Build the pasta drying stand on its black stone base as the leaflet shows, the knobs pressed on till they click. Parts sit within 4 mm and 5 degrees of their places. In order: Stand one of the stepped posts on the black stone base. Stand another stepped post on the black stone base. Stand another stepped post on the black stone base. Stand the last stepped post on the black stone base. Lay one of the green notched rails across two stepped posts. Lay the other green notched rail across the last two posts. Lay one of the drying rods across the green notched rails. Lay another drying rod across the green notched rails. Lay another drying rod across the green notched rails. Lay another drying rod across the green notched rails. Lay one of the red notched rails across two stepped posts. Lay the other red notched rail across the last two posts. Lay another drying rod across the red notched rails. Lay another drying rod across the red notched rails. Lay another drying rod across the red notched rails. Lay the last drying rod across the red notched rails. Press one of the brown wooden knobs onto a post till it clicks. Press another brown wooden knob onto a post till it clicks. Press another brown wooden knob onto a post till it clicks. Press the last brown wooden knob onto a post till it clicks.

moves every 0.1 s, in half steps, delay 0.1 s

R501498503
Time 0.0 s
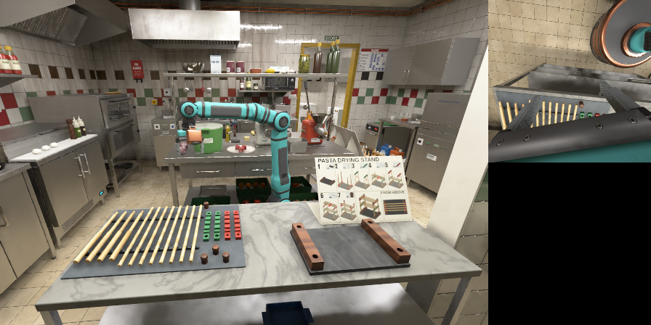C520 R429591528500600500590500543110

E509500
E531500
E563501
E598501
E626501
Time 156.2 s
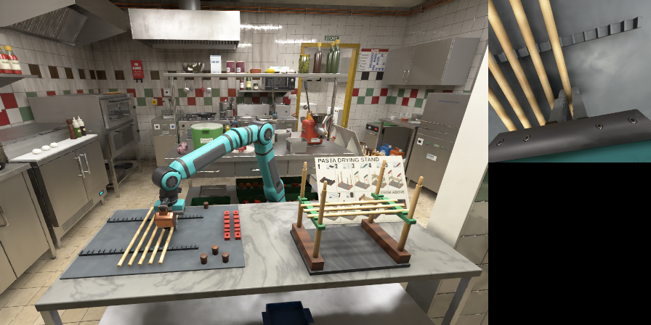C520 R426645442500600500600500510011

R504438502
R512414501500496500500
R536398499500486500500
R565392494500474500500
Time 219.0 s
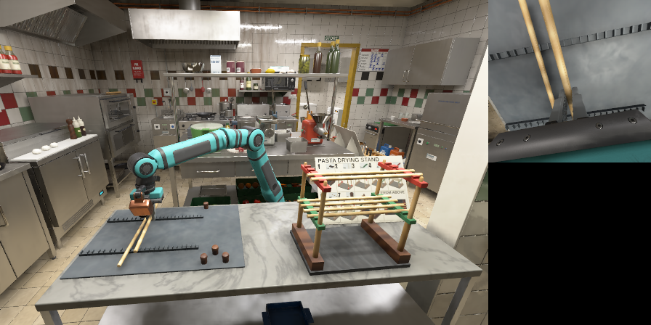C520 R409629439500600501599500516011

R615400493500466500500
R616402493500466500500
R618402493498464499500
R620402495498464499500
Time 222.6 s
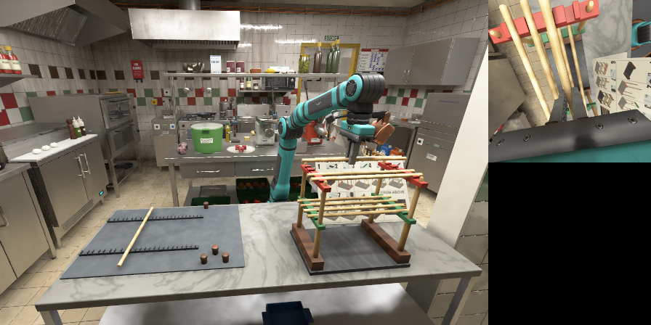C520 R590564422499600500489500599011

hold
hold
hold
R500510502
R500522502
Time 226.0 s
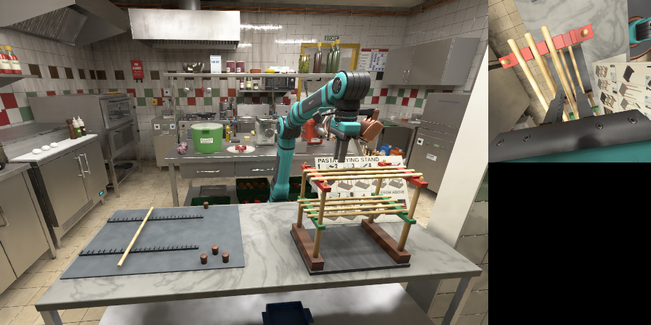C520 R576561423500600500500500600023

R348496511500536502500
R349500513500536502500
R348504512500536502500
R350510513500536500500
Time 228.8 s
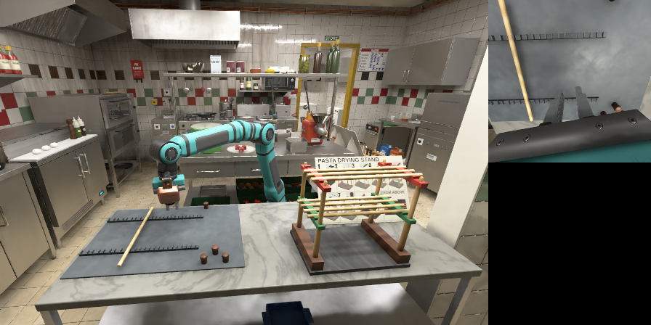C520 R426620436501600500596499526023

R367564513500520502500
R370560512500520500500
R380554511500518500500
R403544508500514500500
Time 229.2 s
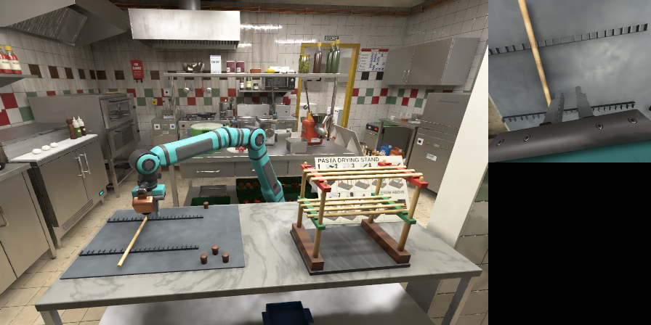C520 R408629438500600500599500517023

R430532508500510502500
R461516505
hold
hold
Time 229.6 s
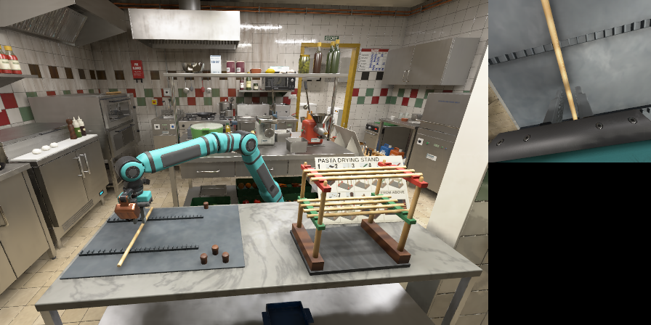C520 R394635439500600500599499510023

hold
hold
R500506502
R500516502
R500536502
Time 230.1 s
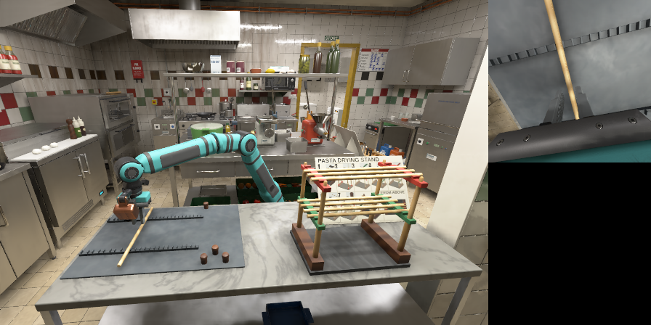C520 R394636439500600500600500510023

R500550502
R500552502500502500500
R500540502
R502524504
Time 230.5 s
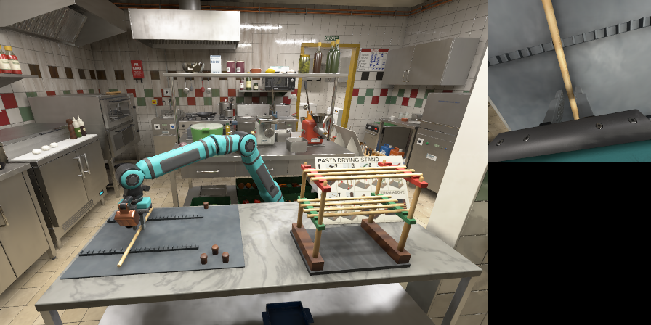C520 R393644439500600500600500509023

hold
hold
hold
R500498502500500500483
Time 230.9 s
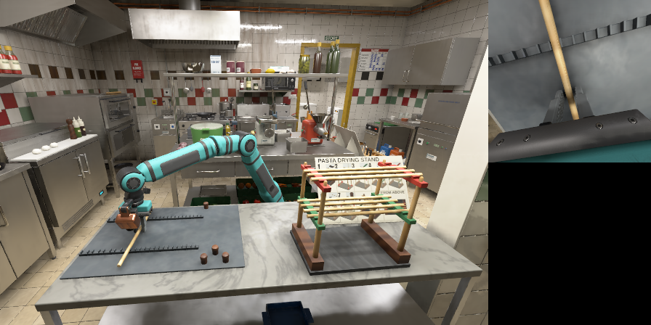C520 R393646439500600500600500509023

hold
hold
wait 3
R502484502
R502466502
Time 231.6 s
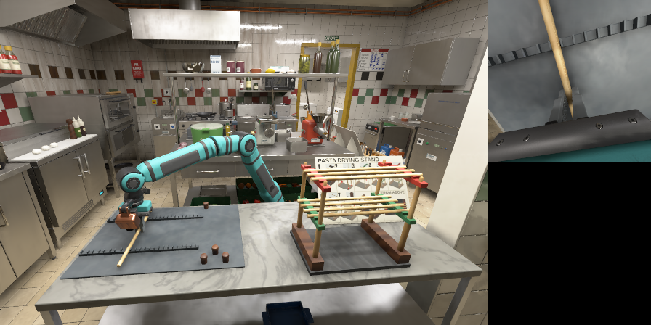C520 R393645439500600500600500509011

R510438501500498500500
R524414502500496500500
R554404499500488500500
R587402498500482500500
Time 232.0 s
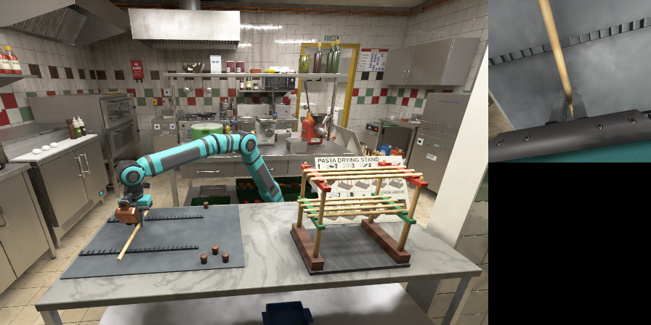C520 R396635439500600501599500511011

R611404498498478500500
R626410497498476500500
R628412497500474500500
R631416498500474500500
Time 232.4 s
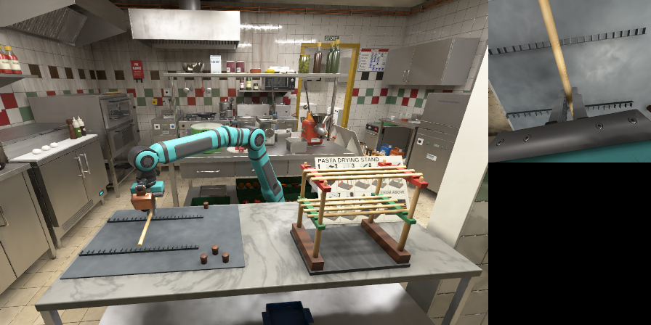C520 R414621438500600500597500523011

R630416496500472500500
R632416497501472498500
R632416496501472498500
R631416496501472498500
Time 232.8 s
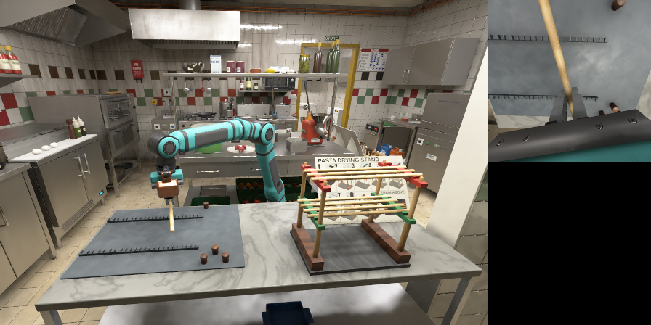C520 R432610437499600500593500536011

R633416496498470499500
R633416496498470499500
R631416496498470499500
R631416495501468498500
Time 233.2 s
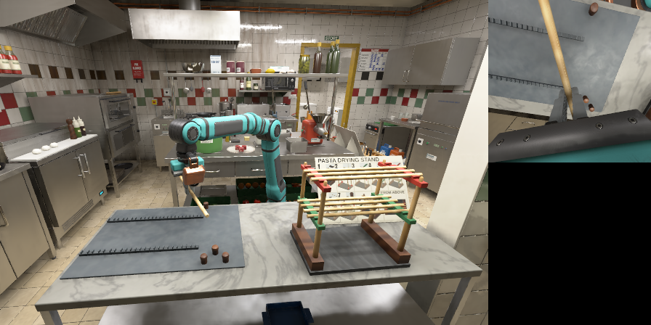C520 R454596436499600500585501552011

R628414494501466498500
R627412493500464500500
R626408494500464500500
R626408491498462499500
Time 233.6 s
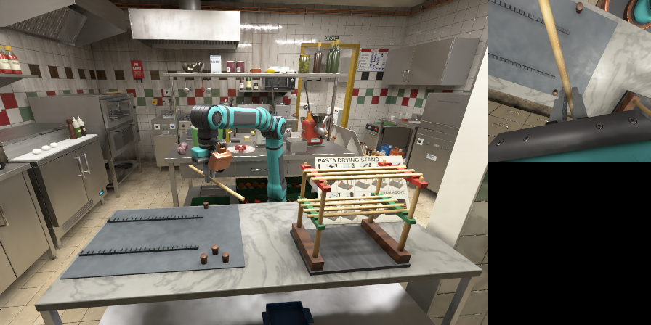C520 R472585434499600500576500565011

R626408492500458497500
R626410490500456497500
R630416489500452500500
R635424490500452500500
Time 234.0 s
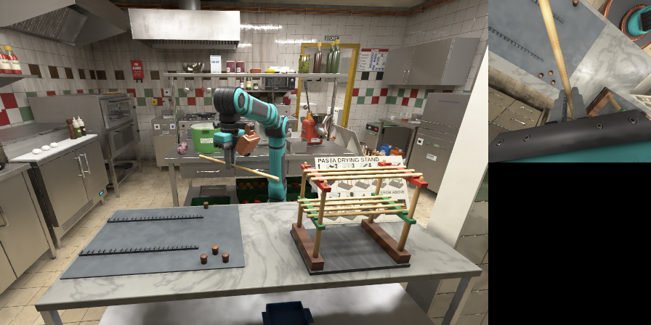C520 R491571433500600500560500580011

R641436492500452500500
R646450494499456498500
R648462496499460498500
R652474497499462498500
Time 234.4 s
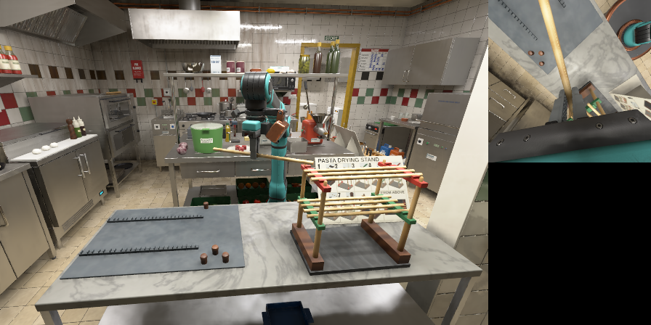C520 R513562431499600500538500593011

R653482498500466500500
R655488499500468500500
R655492500500470500500
R654496502500472498500
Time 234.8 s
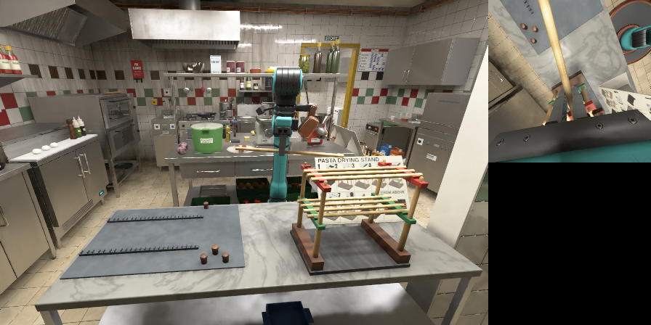C520 R539559430499600500518500598011

R655500503500472498500
R654502503500474498500
R655506502500474498500
R654510502500476498500
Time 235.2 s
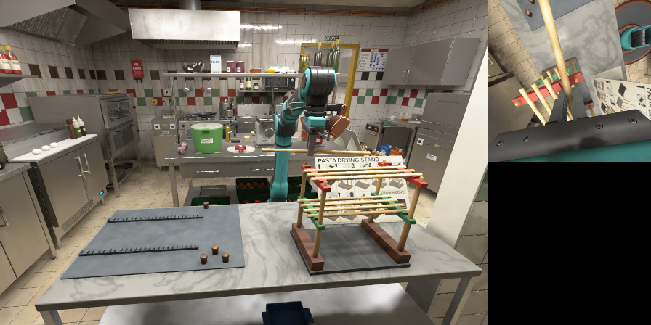C520 R560559430499600500505500600011

R648516503500478498500
R636520503500480498500
R608524504500484498500
R574524502
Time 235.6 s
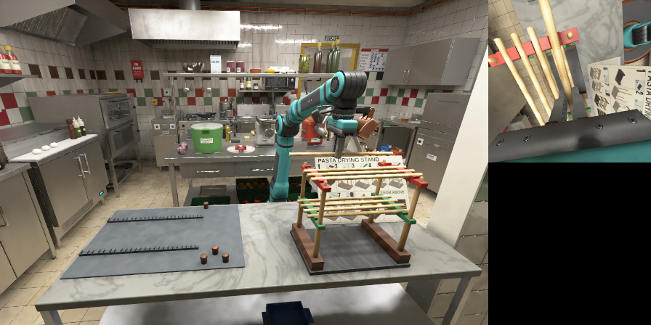C520 R582561430499600500493500600011

R540518503500494500500
R518510502
hold
hold
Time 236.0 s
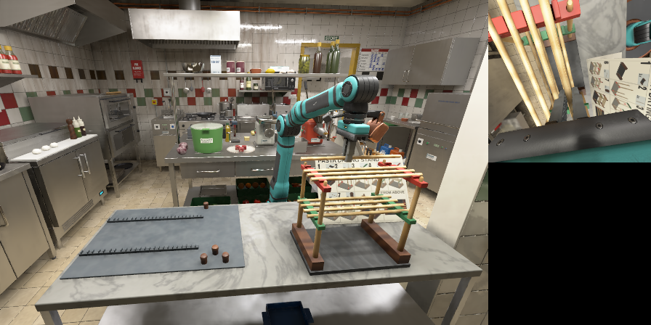C520 R589564430499600500489500599011

hold
hold
hold
hold
R498498504
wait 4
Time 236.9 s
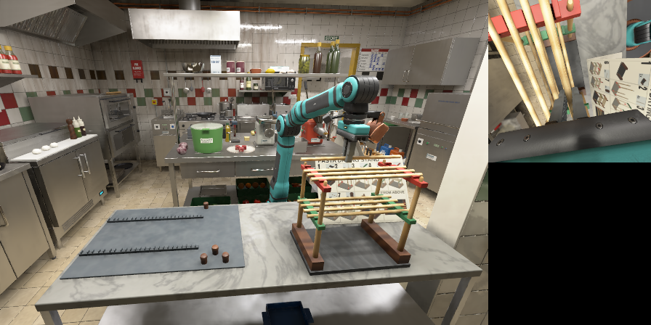C520 R589565430499600500489500599011

R500508502
R500520502
R500530502500500498500
R500532502
R500530502
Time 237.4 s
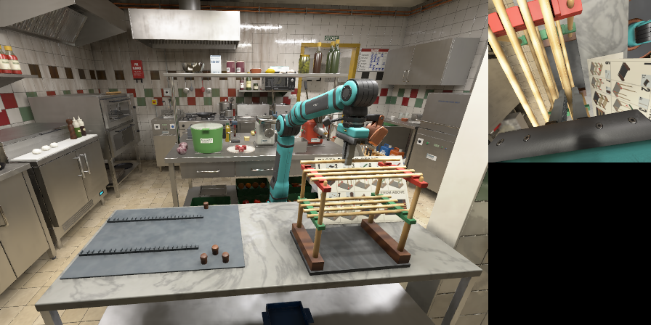C520 R589568430499600500489500599011

R502524502
R502516502
hold
hold
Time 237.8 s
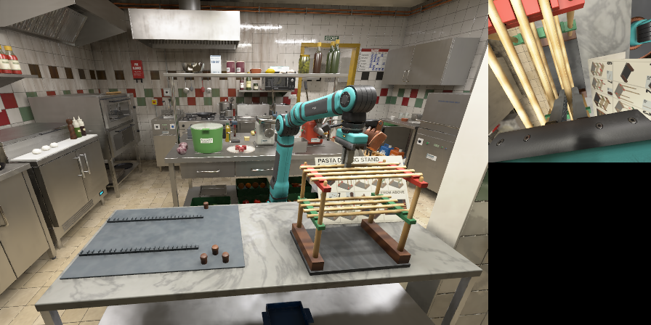C520 R589572430500600500489500599011

hold
R500500502500500500510
R500500502500500500509
hold
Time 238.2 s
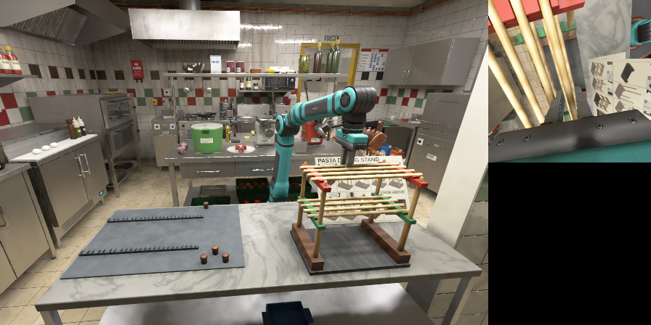C520 R589572430500600500489500599020

hold
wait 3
R500484504
R500466504
R492438503498502500500
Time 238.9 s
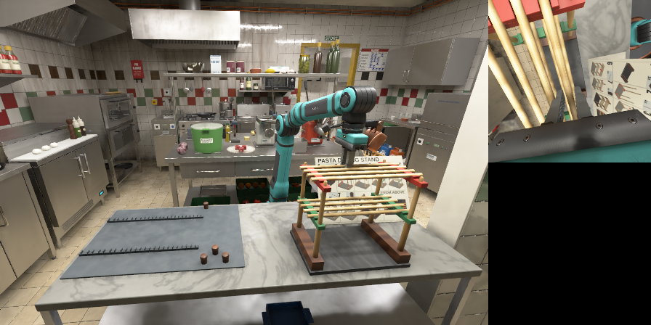C520 R589571430500600500489500599020

R478416500498506500500
R444412496498516500500
R408420493500524498517
R377444488500532498500
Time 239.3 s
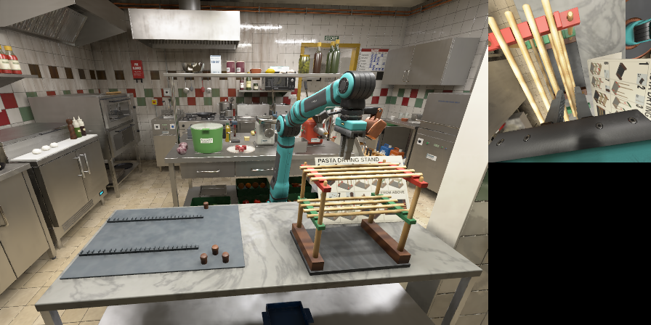C520 R585560429500600499493501600020

R361466485500538498500
R354492483498542500500
R353510482498544500500
R357530480498546500500
